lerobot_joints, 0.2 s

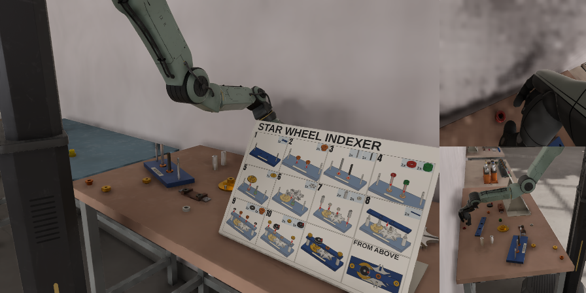R joints -21 27 57 -34 -68 69, 700 136 40, -1 0 -100, 77 -64 -1, 19, tips 23 30 129, 23 82 130, 8 53 89, -13 48 80. Torso joints 825. Base. Camera -125 -821 442, 47 84 -27, 87 -49 -1
{"j1.pos": -21.2, "j2.pos": 26.9, "j3.pos": 57.1, "j4.pos": -34.2, "j5.pos": -68.4, "j6.pos": 69.0, "grip.pos": 16, "thumb_x.pos": 22.6, "thumb_y.pos": 29.9, "thumb_z.pos": 128.5, "index_x.pos": 22.9, "index_y.pos": 82.4, "index_z.pos": 130.0, "middle_x.pos": 8.2, "middle_y.pos": 52.7, "middle_z.pos": 89.4, "ring_x.pos": -13.4, "ring_y.pos": 48.4, "ring_z.pos": 79.9, "t1.pos": 825.2, "forward.pos": 0.0, "left.pos": 0.0, "turn_left.pos": 0.0}

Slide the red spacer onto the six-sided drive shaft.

{"j1.pos": -20.8, "j2.pos": 28.7, "j3.pos": 51.5, "j4.pos": -35.4, "j5.pos": -64.9, "j6.pos": 71.8, "grip.pos": 16, "thumb_x.pos": 22.6, "thumb_y.pos": 29.7, "thumb_z.pos": 128.5, "index_x.pos": 22.6, "index_y.pos": 82.3, "index_z.pos": 129.9, "middle_x.pos": 8.2, "middle_y.pos": 52.7, "middle_z.pos": 89.5, "ring_x.pos": -13.4, "ring_y.pos": 48.4, "ring_z.pos": 80.0, "t1.pos": 825.3, "forward.pos": -0.2, "left.pos": 0.0, "turn_left.pos": 0.0}
